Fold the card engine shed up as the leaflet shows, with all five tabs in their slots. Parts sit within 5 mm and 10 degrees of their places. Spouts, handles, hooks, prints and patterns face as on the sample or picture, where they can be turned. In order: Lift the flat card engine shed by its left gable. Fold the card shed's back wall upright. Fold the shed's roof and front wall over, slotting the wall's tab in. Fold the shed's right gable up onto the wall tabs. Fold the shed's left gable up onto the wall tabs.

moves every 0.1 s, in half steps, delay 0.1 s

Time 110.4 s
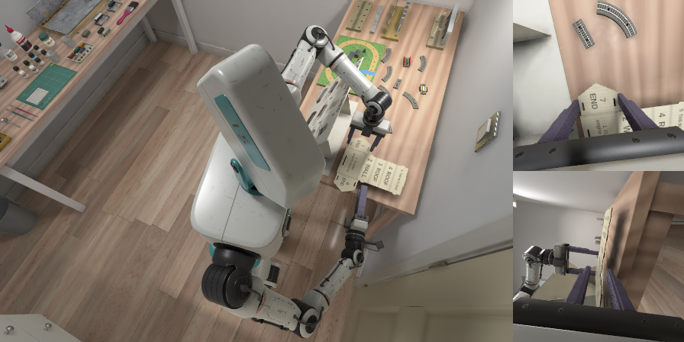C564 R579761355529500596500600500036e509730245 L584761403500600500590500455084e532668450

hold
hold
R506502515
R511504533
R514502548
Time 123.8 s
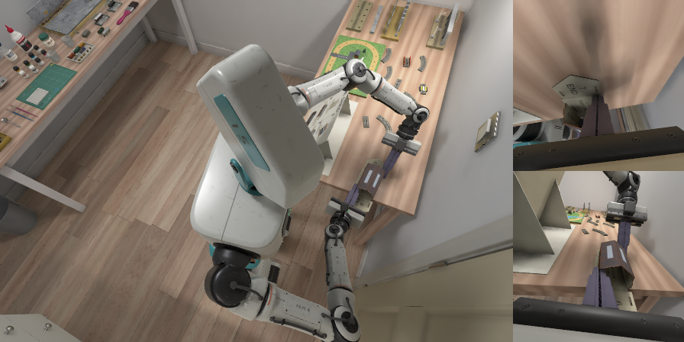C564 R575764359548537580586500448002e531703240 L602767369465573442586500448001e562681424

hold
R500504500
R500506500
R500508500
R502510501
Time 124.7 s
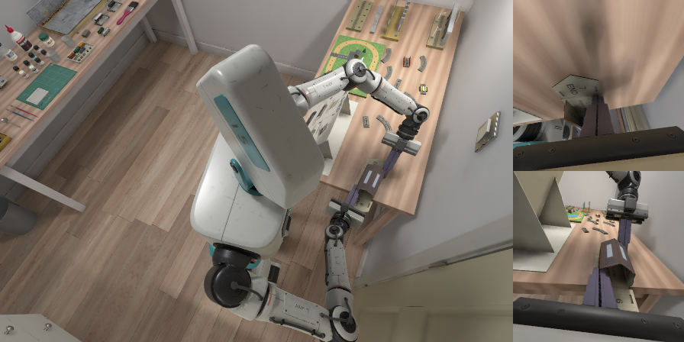C564 R575766359548537580586501448002e530705240 L602767369465574442586500448001e562681424

R500508500
L499504502
R500502500 L499498502
R500494500 L499492502
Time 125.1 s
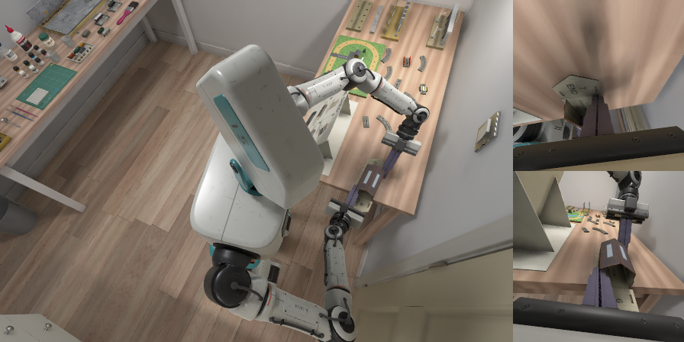C564 R575766359548537580586500448002e530706240 L602767369466574442586500448001e562681424

R500484500 L499480502
R500474500 L500472500
R500472500 L500470500
R500472500 L500470500
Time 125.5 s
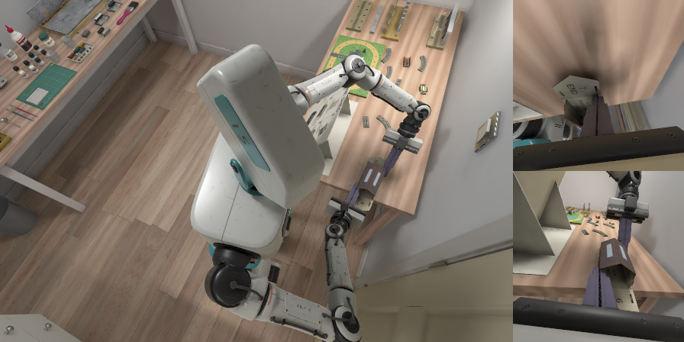C564 R575762359548537580586500448002e532702240 L602763369466574442586500448001e561679426

R500478500 L500476500
R500486500 L500486500
L499494502
hold
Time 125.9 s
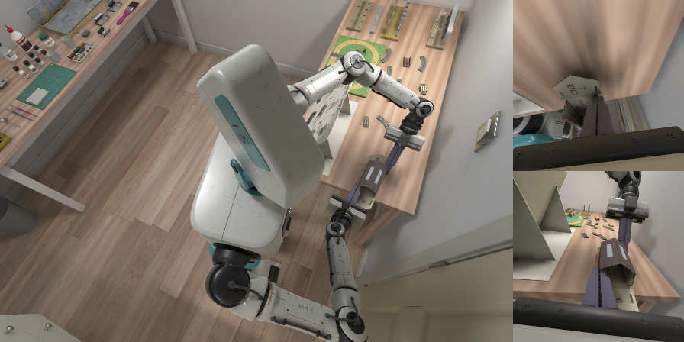C564 R575758359548537579586500448002e534697239 L602759369466574442586500448001e560677428

hold
hold
R500500500500500500518
hold
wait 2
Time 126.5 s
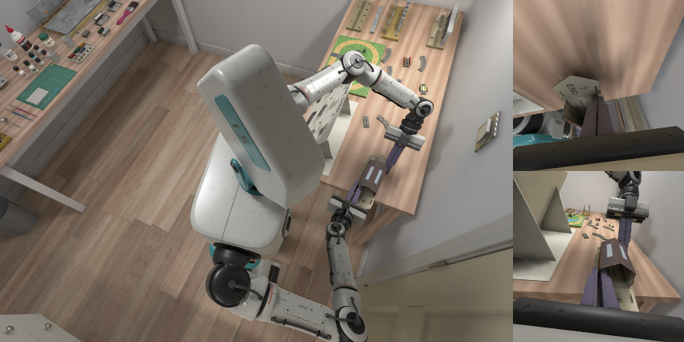C564 R575758359548537580586500449017e534697239 L601759369466574442586500448001e560676428

hold
hold
R498498496
R494494491
R488490479
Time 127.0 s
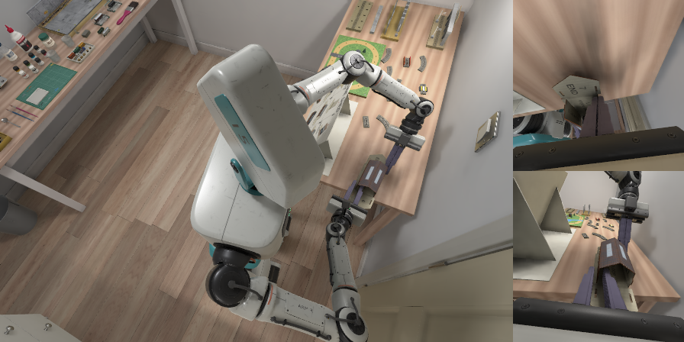C564 R574757358548537580586500449020e534697239 L601759369465574443586500448001e560676428

R482490464
R478492449
R481496436
R484504431
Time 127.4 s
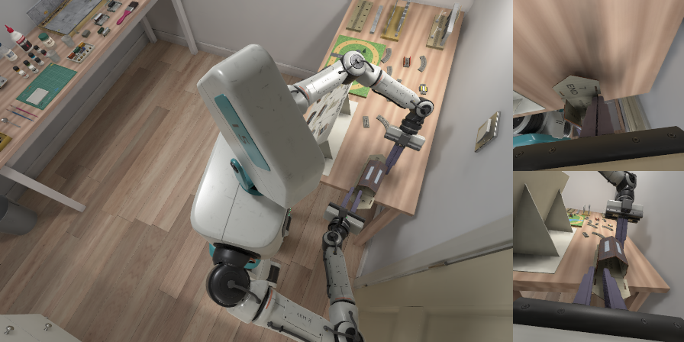C564 R570756349548537579586500448020e532695231 L601759369465574442586500448001e560676428

R489512432
R496522442
R501532456
R504540471
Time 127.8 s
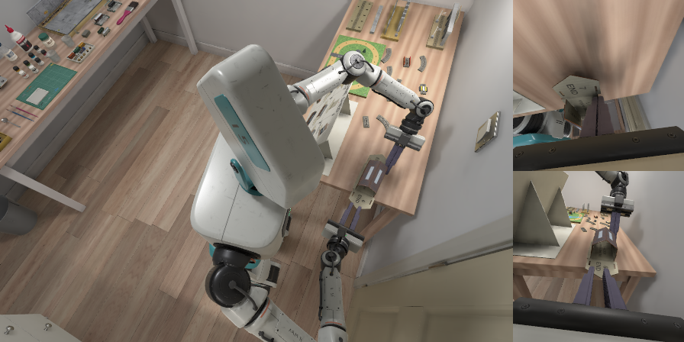C564 R568759335548537580586500448020e522697218 L601759369465574442586500448001e560676428

R506540489
R508532506
R513516520
R513500522
